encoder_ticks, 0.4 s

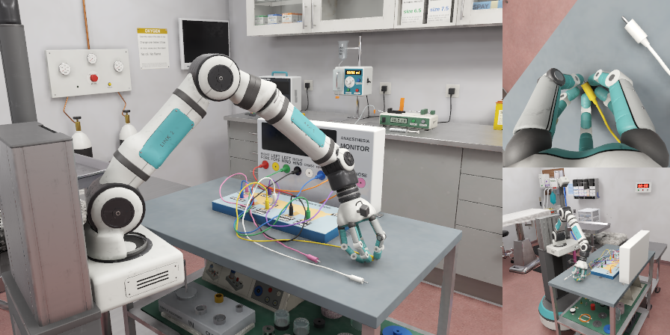R joints 16 36 95 -37 46 -83, 613 -269 23, 2 -46 -89, -5 89 -46, 26, tips 0 -20 146, 18 -6 146, 14 18 146, -12 16 146, -18 -6 146. Torso joints 602. Base. Camera -259 -909 537, 59 77 -26, 79 -61 -2
2228,2454,3132,1629,2575,1099,26,0,-20,146,18,-6,146,14,18,146,-12,16,146,-18,-6,146,602,0,0,2048

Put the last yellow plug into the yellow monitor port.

2160,2471,3175,1377,2627,1357,25,0,-20,146,18,-6,147,13,17,146,-12,16,147,-19,-6,147,602,0,0,2048
